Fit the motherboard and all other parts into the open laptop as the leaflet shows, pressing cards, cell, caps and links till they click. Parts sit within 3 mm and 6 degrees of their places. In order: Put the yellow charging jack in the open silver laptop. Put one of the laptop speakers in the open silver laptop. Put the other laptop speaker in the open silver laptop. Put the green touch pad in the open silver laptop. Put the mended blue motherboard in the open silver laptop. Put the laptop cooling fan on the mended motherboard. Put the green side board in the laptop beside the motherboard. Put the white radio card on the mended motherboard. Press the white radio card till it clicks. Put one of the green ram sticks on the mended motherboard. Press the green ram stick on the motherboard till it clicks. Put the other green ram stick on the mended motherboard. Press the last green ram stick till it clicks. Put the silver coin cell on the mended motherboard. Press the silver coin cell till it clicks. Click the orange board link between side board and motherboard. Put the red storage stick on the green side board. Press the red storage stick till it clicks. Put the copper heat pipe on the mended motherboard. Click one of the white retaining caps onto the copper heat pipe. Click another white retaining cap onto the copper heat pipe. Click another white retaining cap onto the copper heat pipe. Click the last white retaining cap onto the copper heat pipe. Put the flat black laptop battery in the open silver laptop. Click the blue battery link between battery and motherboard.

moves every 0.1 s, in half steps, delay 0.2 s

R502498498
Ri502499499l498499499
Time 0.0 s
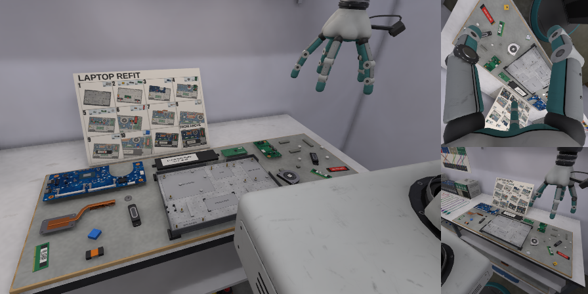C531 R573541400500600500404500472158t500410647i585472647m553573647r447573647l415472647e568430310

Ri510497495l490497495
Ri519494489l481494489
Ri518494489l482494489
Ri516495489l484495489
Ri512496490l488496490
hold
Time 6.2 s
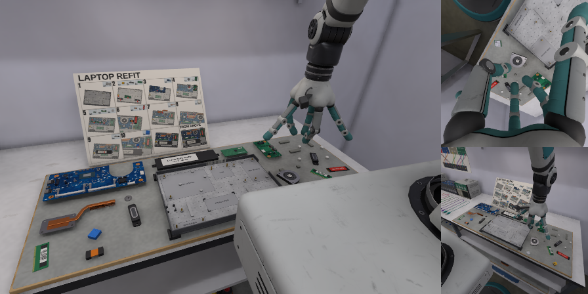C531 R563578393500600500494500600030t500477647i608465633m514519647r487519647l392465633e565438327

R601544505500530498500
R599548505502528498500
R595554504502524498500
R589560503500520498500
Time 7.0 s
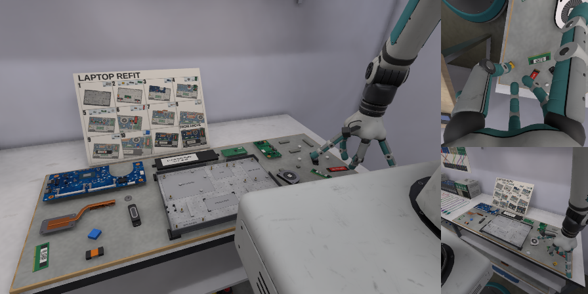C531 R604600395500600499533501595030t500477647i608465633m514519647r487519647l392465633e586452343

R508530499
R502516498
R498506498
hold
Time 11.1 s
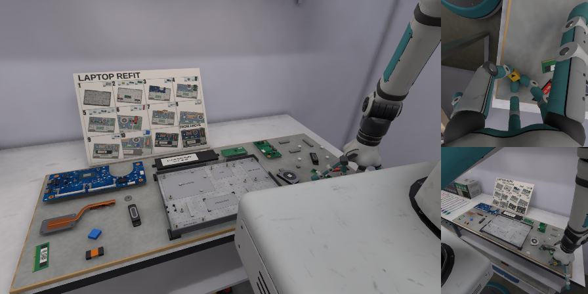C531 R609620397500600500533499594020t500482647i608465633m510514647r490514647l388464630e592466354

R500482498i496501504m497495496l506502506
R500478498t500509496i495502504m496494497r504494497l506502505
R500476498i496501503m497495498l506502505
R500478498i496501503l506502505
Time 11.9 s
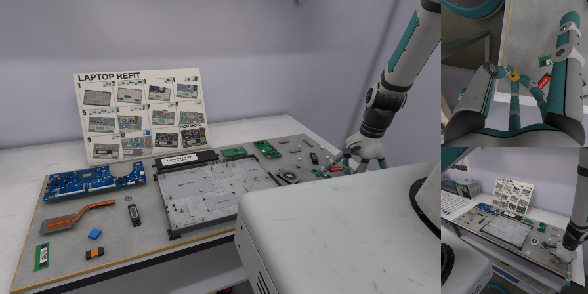C531 R609613397500600500533499594018t500483646i600467640m510514647r491514647l399467639e591461350

hold
hold
hold
hold
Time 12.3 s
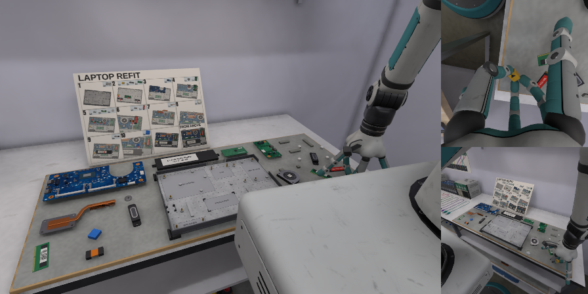C531 R609612397500600500533500594018t500483646i595469643m510514647r491514647l402468641e591461350

R483490495500504500500
R461480489500510500500
R434478483500514500500
R411482475500520500500
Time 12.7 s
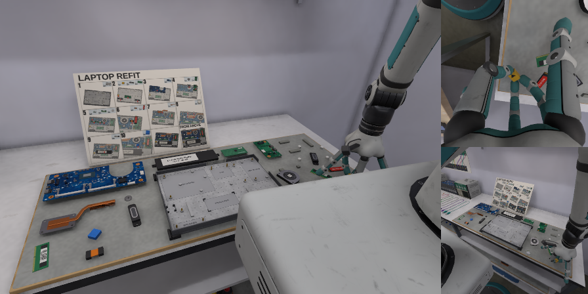C531 R606611396500600500535500594018t500483646i595469643m510514647r491514647l403469642e590460350

R395484472500522500500
R391488471500524502500
R391490471500524502500
R393492472500524502500
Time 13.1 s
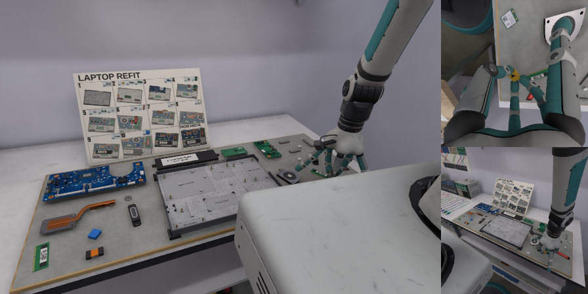C531 R587608392501600500549499587018t500483646i595469643m510514647r491514647l403469642e580454347

R391494471500522502500
R391496471500522502500
R391496471500524500500
R391498471500524502500m497494497r503493497
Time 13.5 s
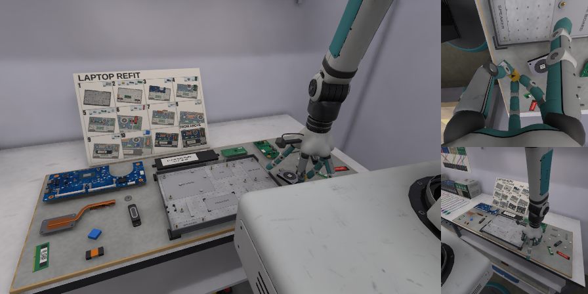C531 R564606386501600500563500578018t500483646i595469643m510514647r491514647l403469642e567451345

R391498471500522502500
R391498471500522502500
R391500473500522502500
R393502472500522502500
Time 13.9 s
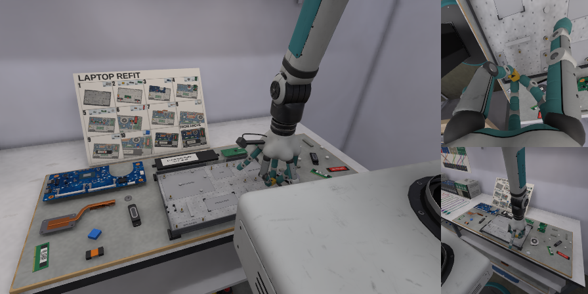C531 R540606380501600500575499566018t500483646i595469643m510514647r490514647l403469642e552450342

R393502472500522502500
R393502472500520502500
R393506474500520502500
R393508474500520502500
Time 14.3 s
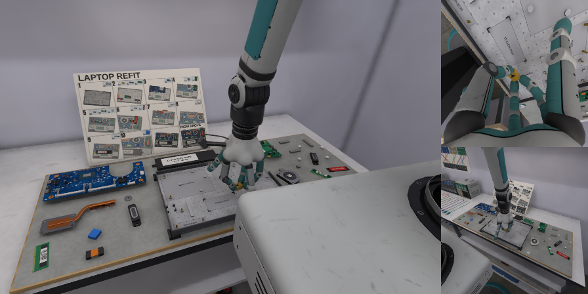C531 R517607374501600500585499553018t500483646i595469643m510514647r490514647l403469642e538451338

R393508472500518502500
R395510472500514502500
R405512474500512502500
R419516478500508502500
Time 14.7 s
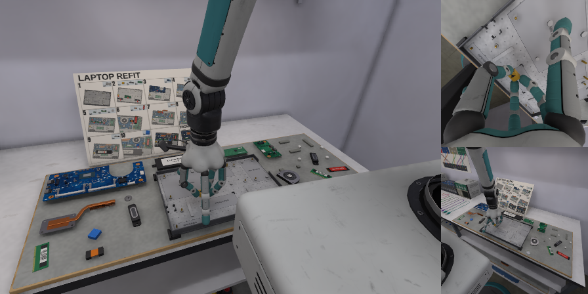C531 R493609368501600500591499541018t500483646i595469643m510514647r490514647l403469642e525455334

R442516484
R463516490
R483512495
R494508497
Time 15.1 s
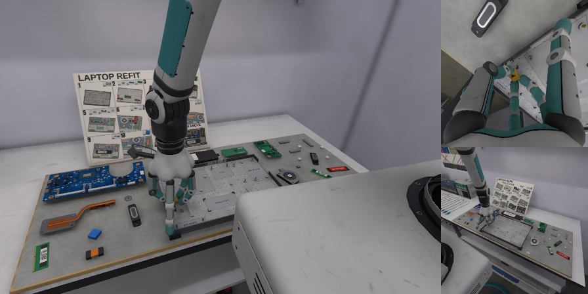C531 R477613364501600500593499536018t500483646i595469643m510514647r490514647l403469642e515460331

hold
hold
hold
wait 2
R504498501
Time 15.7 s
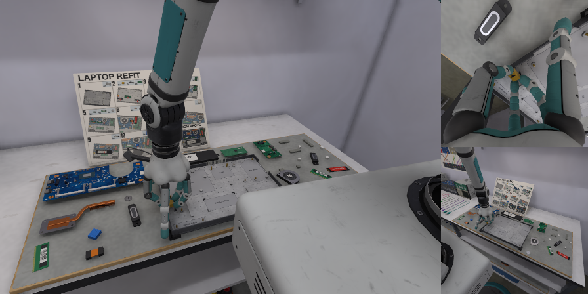C531 R476614364500600499593500536018t500483646i595469643m510514647r490514647l403469642e513462331

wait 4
R502498498
hold
hold
R505502497
R505504495502500500500
R505506497
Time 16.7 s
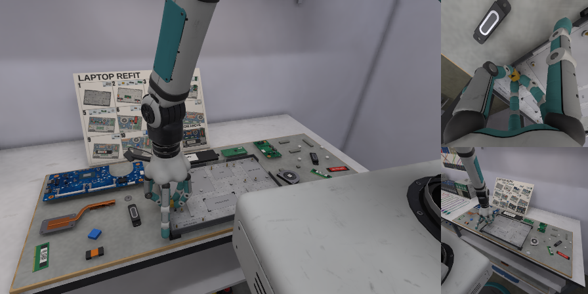C531 R476614364500600500593500536018t500483646i595469643m510514647r490514647l403469642e513462332

R503506496
R502506498
R502504498
R502504498
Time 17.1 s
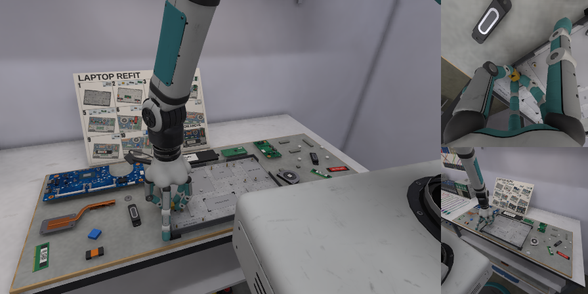C531 R476616364500600500593500536018t500483646i595469643m510514647r490514647l403469642e513463332

R502504498
hold
hold
hold
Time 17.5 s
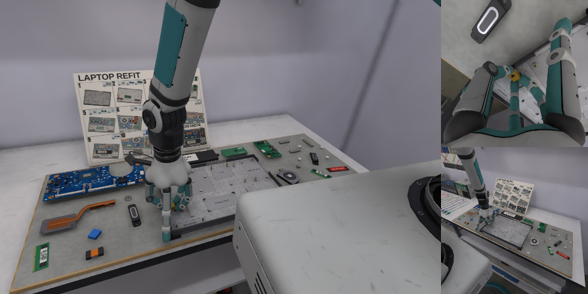C531 R476617364500600500593500536018t500483646i595469643m510514647r491513647l403469642e512464332

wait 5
R502500498t500505498i503499498m499496499r502495498
Rt500501500i501500500m500499500r500499500
R502498498t500499500m500501500r500501500
R502494498r499501500
R502488498t500500499m501501500
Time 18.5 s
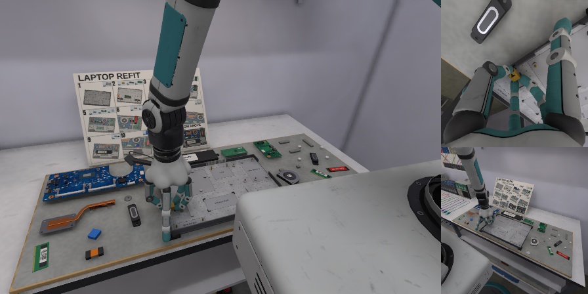C531 R476617364500600500593500536019t500482647i595469644m510514647r491514647l403469642e512464332

R502480498t500499500i499500500m501501500r499501500
R502476498t500497500i503499498m502503500r497503500l497499498
R502476498i503499498
R502482498i506498496l494498495
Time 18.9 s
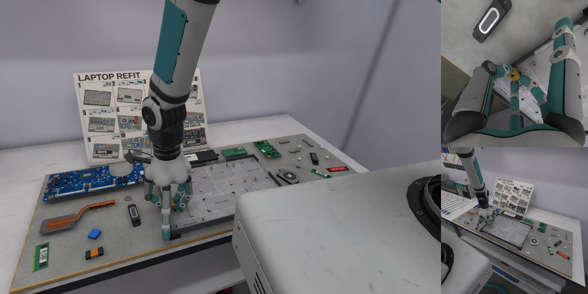C531 R476615364500600500593500536022t500480647i595470643m511515647r490515647l403469642e513462331

R502488500i511496492m501501500r499501500l491497493
Rl490497492
R502496500i509497493l490497492
Ri506498495l493498494
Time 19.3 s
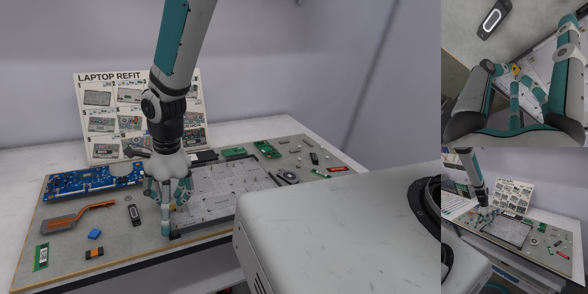C531 R476611364500600500593500536028t500478647i600468640m512518647r487518647l398467638e515460330

Ri505498496
Ri504499496
Ri503499497
Ri503499497l499500499
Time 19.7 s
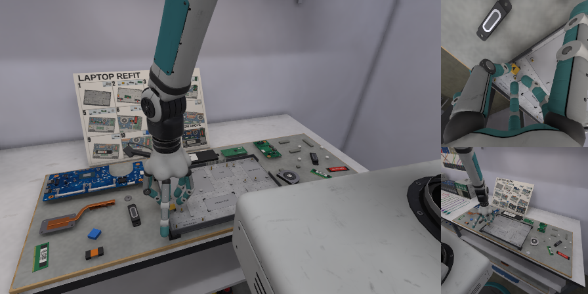C531 R476611364500600500593500536028t500478647i610464632m513518647r487518647l388464630e515459330

hold
R502498498500502502500m501501500r499501500
R503500496500512502500i503499497
R503504494500524500500
R503508494500530500500
R501512494500530500500
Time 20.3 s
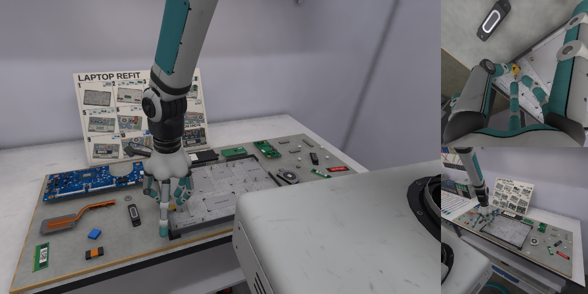C531 R476611364499600500594501533029t500478647i611464631m513518647r487518647l387464629e515459330

R503514496500520500500
R503516496500510500500
R502514498
R502510498
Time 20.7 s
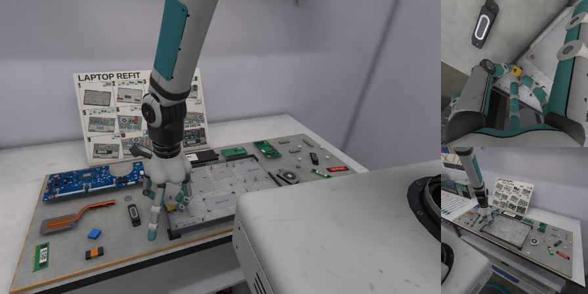C531 R476614363500600500599500514030t500478647i611464631m513519647r486518647l387464629e514461331

R502506498
R502504498
hold
hold
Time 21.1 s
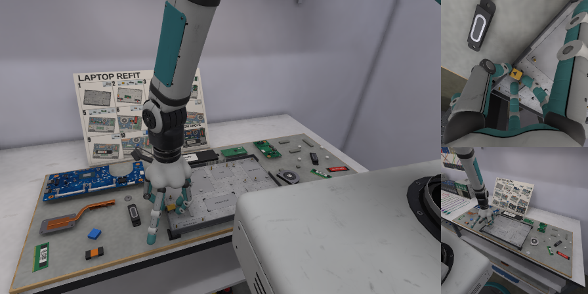C531 R476616363500600500599500512030t500478647i611464631m513519647r486518647l387464629e512463332

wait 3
R502498498500502500500t500504500i501499498m498497500r503497500
Rt500506500m497496500r503496500
Rm497495500r504496500
Rt500505500m497495500r504495500
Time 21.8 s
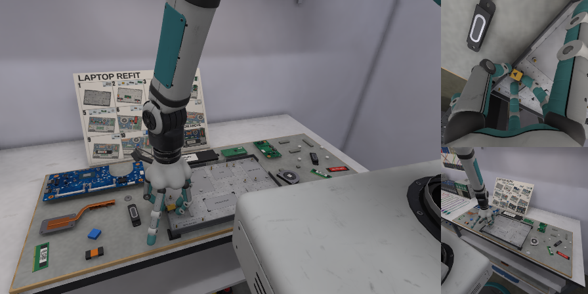C531 R476617363500600500599500512029t500478647i611464631m513518647r486518647l387464629e512463332

Rt500502499m499498499r501498499
Rt500505497i503500497m497497497r502497497l502500502
Rt500508495i499501501m496494495r503496496l505501504
Ri496502503m496494496l506502505
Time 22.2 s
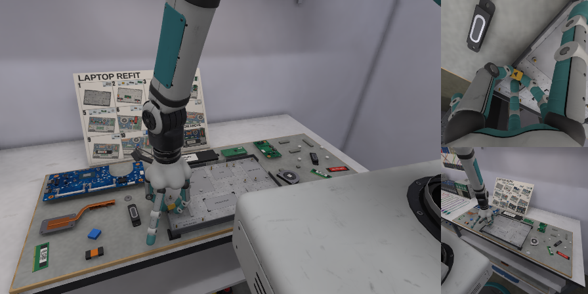C531 R476617363500600500599500512018t500483647i608464633m511515648r491513647l387464629e512463332

Rt500506497i495502504m497494497r502498499l506502505
Rt500504498m498495498r501499500l506502505
Rl506502505
Rl506502504
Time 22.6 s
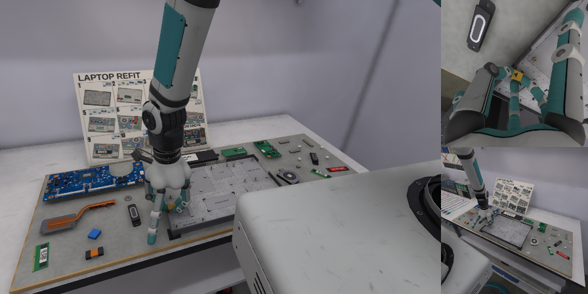C531 R476617362500600500599500512016t500485646i602467638m510515646r492512645l393465633e512463332

Rl506502504
Rl506502504
Rl506502504
R502496500
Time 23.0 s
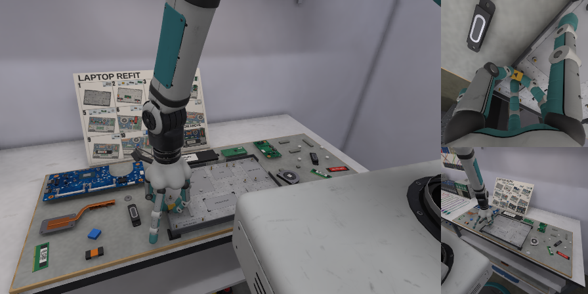C531 R476617362500600500599500512016t500485646i600468640m510515647r492512645l400467639e512463332

R502492500
R502488498
R504486499
R502482498
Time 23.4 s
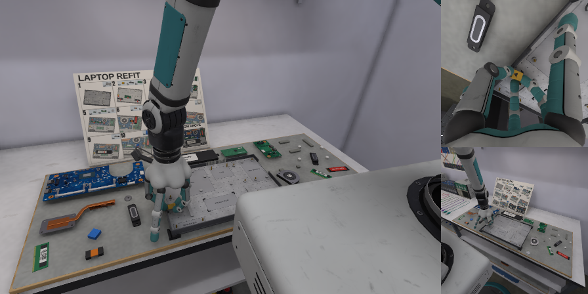C531 R476616363500600500599500512016t500485646i600468640m510515647r492512645l405469642e512463332

R502478500
R502478498
R502482498
R502484498
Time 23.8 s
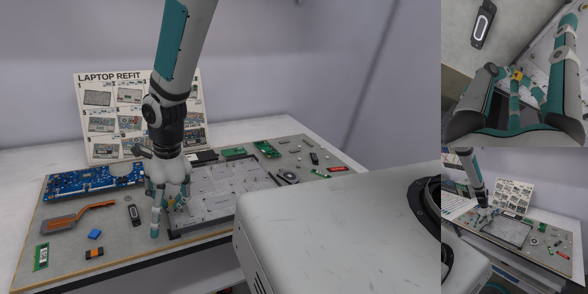C531 R476613363500600500599500512016t500485646i600468640m511515647r492512645l405469643e514461330

R502488498
hold
hold
hold
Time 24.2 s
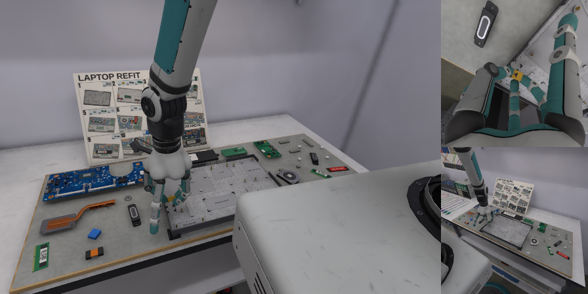C531 R477610363500600500599500512016t500485646i600468640m511515647r492512645l405469643e515459329

hold
Rt500503499m498494497r502499499l501500500
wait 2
R492490486500508500500
R480482472500518500500
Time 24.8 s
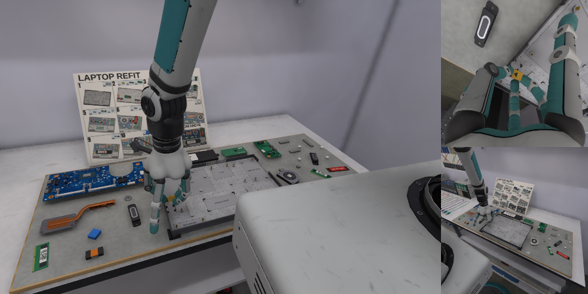C531 R477610363500600500599500512016t500484647i600468640m511515646r492512645l406469643e515459329

R462484451500532500500
R450492437500542502500t500505497i502499498
R448506436500540502500t500506497i502499499m497494497r502498499l501501501
R457516444500530500500i501499499m496494497l503501502
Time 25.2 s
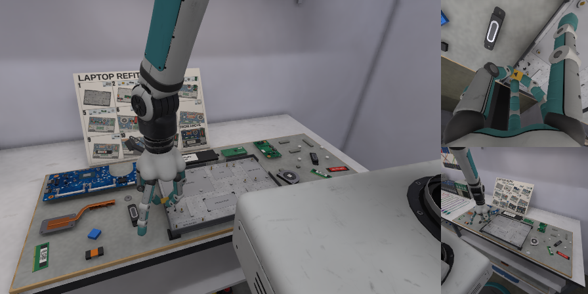C531 R472608357500600500600500499016t500484647i600468640m511514646r492512645l406469643e513457325

R472522461500518500500t500506497r502497498
R485522479l503501502
R495516491t500505498i498501501r501499499l502501501
R501508496t500504498m497495497l501500500
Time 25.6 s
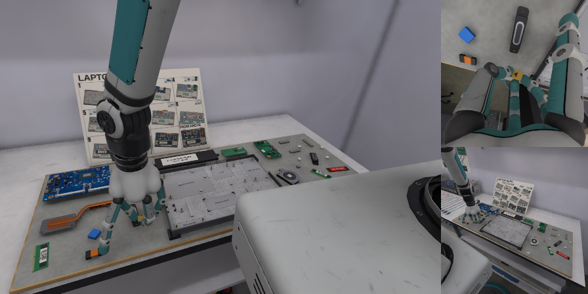C531 R462611346500600500597500476015t500484646i600467640m511514646r493511645l408470644e507460320

R502504498r500501500l498499499
Ri498501501
Ri498501501l497499498
hold
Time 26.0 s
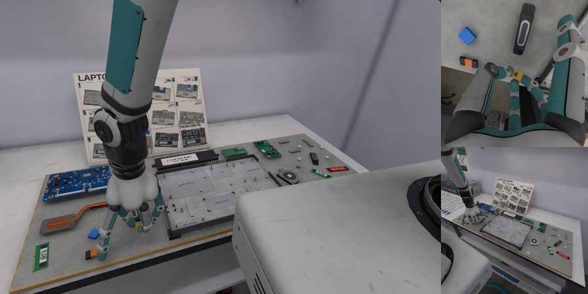C531 R461614345500600500597500475016t500484646i598468641m511515647r492511645l410471645e505462320

Ri498501501m497494497
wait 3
R502506498
R502514498
R502516498
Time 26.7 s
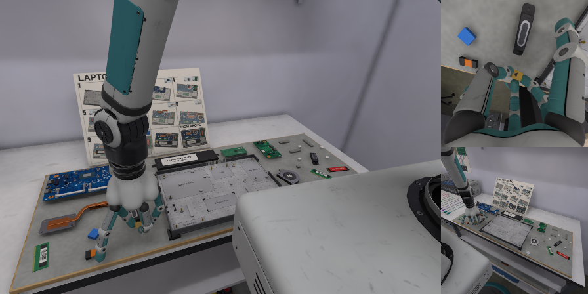C531 R461614345500600500597500476016t500484646i595470643m511515646r492512645l407470643e505462320

R502514498
R502512498
R502510500
R502506500
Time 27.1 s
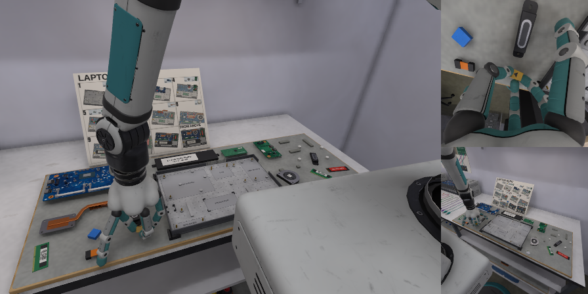C531 R462618344500600500597500476016t500484646i595470643m511515646r492512645l407470643e504464321

hold
R502500498
hold
hold
hold
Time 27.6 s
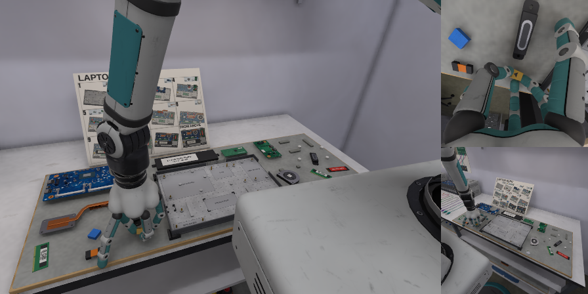C531 R461619345500600500597500476016t500484646i595470643m511515646r492512645l407470643e503466321

hold
Rt500502499m498497498
Rt500499500m500499500
Rm500501500r500501500
Rt500499500m501501500r499501500
Rr499502500
Rt500499500m501501500r498502500
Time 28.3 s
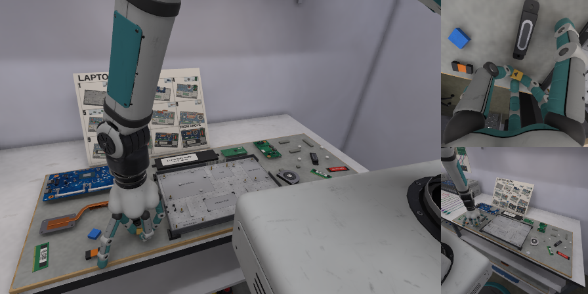C531 R461619345500600500597500476018t500483647i595470643m511516647r492512644l407470643e503466321

Rt500496500m503503500r497504500
Rm502503500r498502500
Rt500496500i507497495m501502500r498503501l492497495
Ri512496492r498503502l486496491
